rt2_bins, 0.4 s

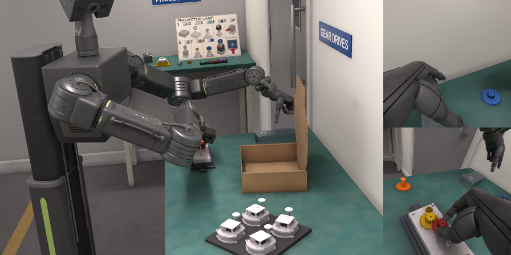R 318 266 59, -25 30 -92, 73 68 3, 4, tips 13 28 104, 13 51 105, 6 38 55, -8 34 49, -18 34 44. L 622 402 101, 14 -42 -90, -95 -33 0, 60, tips 13 11 103, 13 -88 104, 5 -36 64, -9 -34 57, -18 -33 52. Base. Camera 632 -1417 708, -19 93 -32, 98 18 -7

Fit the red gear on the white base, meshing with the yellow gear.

0 128 128 128 128 128 128 238 128 121 129 127 135 129 128 128 128 128 128 128 128 128 128 131 108 114 130 129 130 125 128 118 129 128 140 129 128 128 128 128 128 127 128 128 128 128 128 128
